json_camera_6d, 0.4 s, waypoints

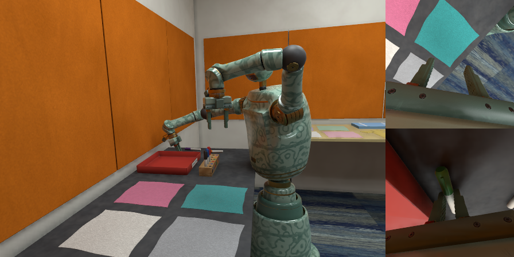R -87 174 1803, 41 91 7, 26 -19 95, 16. L 105 -12 1067, 5 98 19, 98 -8 16, 60. Base. Camera 493, -5 -98 -17
{"right": {"position": [-0.087, 0.174, 1.803], "rotation": [-0.874, 0.371, 0.313, 0.258, -0.190, 0.947], "gripper": 0.016}, "left": {"position": [0.105, -0.012, 1.067], "rotation": [-0.174, -0.175, 0.969, 0.984, -0.079, 0.162], "gripper": 0.060}, "base": [0.000, 0.000, 0.000]}

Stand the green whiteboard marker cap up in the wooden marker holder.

{"right": {"position": [-0.069, 0.095, 1.778], "rotation": [-0.946, 0.250, 0.207, 0.166, -0.175, 0.970], "gripper": 0.000}, "left": {"position": [0.106, -0.012, 1.067], "rotation": [-0.174, -0.175, 0.969, 0.984, -0.078, 0.162], "gripper": 0.060}, "base": [0.000, 0.000, 0.000]}
